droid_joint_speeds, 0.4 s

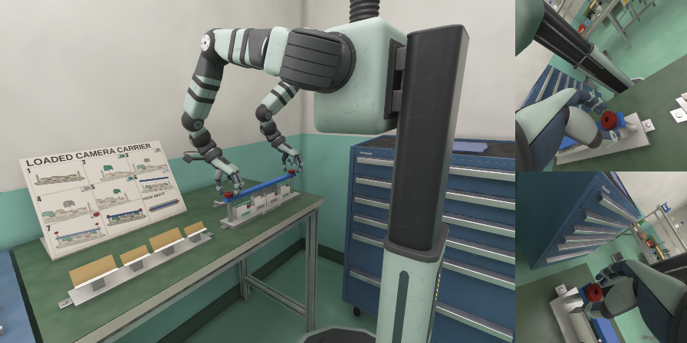R joints 102 9 37 83 68 -46 132, 399 -198 117, 0 1 -100, -94 -33 0, 42, tips 12 12 105, 20 66 105, 5 67 105, -8 34 55. L joints 110 -5 -7 86 -37 -55 -134, 403 158 117, -1 1 -100, 93 36 -1, 42, tips 13 -12 104, 20 -67 105, 5 -67 105, -9 -34 55. Torso joints 818. Base. Camera -203 680 391, 65 -72 -25, -75 -66 -4

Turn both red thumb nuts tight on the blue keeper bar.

[0.18, -0.40, -0.21, 0.44, -0.11, 0.53, -0.70, 0.48, 0.000, 0.000, 0.000, 0.000, 0.000, 0.000, 0.000, 0.000, 0.000, 0.000, 0.000, 0.000, 0.13, 0.51, 0.17, 0.41, 0.13, 0.68, 0.76, 0.48, 0.000, 0.000, 0.000, 0.000, 0.000, 0.000, 0.000, 0.000, 0.000, 0.000, 0.000, 0.000, 0.000, 0.000, 0.000, 0.000]
